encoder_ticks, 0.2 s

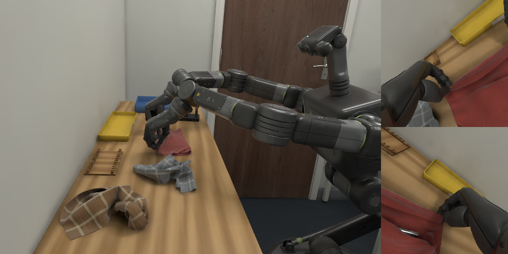R joints 118 34 -94 71 -107 63 -135, 742 -205 830, 3 4 -100, 100 -2 3, 0, tips 16 57 118, 25 45 123, 5 39 119, -10 44 56, -22 42 51. L joints 117 10 -92 64 67 -69 59, 726 0 831, 3 -4 -100, -100 2 -3, 0, tips 16 -44 123, 24 -54 125, 9 -55 125, -10 -43 56, -22 -42 51. Torso joints 99. Base. Camera 710 983 1231, -9 -94 -32, -100 8 6
3388,2437,975,2861,829,2763,506,0,16,57,118,25,45,123,5,39,119,-10,44,56,-22,42,51,3375,2161,1002,2778,2809,1264,2716,0,16,-44,123,24,-54,125,9,-55,125,-10,-43,56,-22,-42,51,99,0,0,2048

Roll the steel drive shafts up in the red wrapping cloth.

3396,2441,977,2869,838,2778,505,0,19,71,109,19,35,118,5,36,117,-10,43,56,-22,42,51,3389,2159,993,2774,2831,1260,2711,0,20,-73,107,20,-39,118,5,-40,117,-10,-43,56,-22,-42,51,100,0,0,2048
